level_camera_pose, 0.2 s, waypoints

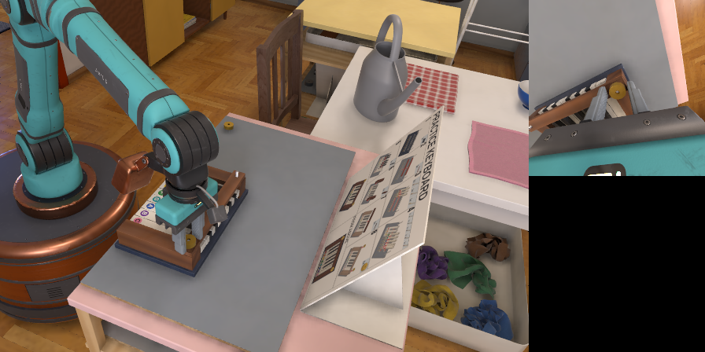R -92 642 568, -1 100 0, -57 0 -82, 36. Camera 731, 5 64 76, 100 -8 0
R477661392499600500443500418036

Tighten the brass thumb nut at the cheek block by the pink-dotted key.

R477660392500600500447500415036
